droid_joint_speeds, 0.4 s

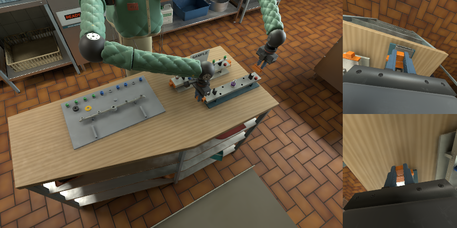R joints 95 11 -103 86 96 -78 -24, 785 157 85, -1 0 -100, -99 -15 1, 19. L joints 109 78 -115 101 92 -82 -55, 694 619 109, -1 0 -100, 98 22 -1, 19. Torso joints 631. Base. Camera 1357 -246 938, -50 22 -84, 33 94 5

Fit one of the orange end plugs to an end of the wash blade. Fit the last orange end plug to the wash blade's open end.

[0.00, 0.00, 0.00, 0.00, 0.00, 0.00, 0.00, 1.00, 0.01, 0.00, -0.11, -0.24, 0.04, 0.09, -0.41, 0.99, -0.002, 0.000, 0.000, 0.000]
